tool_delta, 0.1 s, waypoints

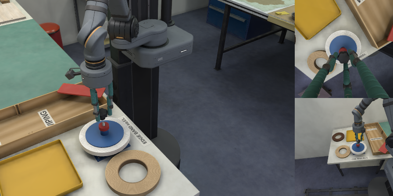R -163 683 810, 0 100 -1, -64 1 76, 42. Base. Camera 833, 0 61 80, 100 0 0

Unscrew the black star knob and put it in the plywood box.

R504554487501500522487
